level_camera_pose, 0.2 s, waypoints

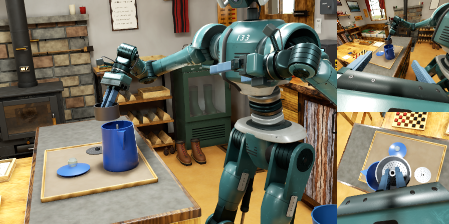R -239 307 1336, -39 84 -38, -70 0 71, 15. L 150 164 995, -66 21 72, 75 32 59, 110. Base. Camera 525, -2 25 97, 100 7 0
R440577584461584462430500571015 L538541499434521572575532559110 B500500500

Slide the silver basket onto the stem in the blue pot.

R449577579462584460427500569000
